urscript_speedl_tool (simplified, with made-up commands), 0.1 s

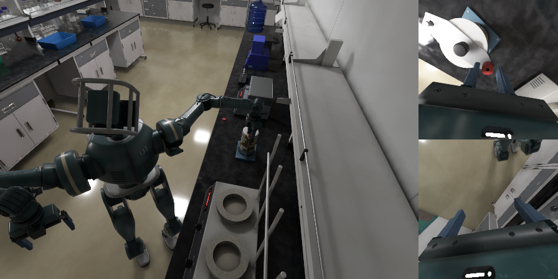R -484 727 296, 0 100 0, 84 0 54, 110. L 281 854 958, 0 100 0, 25 0 -97, 37. Base. Camera 1070, 3 69 73, 100 -4 0

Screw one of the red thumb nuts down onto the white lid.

right: speedl(in_tool([0.000, 0.000, 0.000, 0.00, 0.00, 0.00]), a=5)
right: rq_move(0)
left: speedl(in_tool([0.000, 0.000, 0.000, 0.02, 0.01, -2.09]), a=5)
left: rq_move(168)
set_base([0.000, 0.000, 0.00])
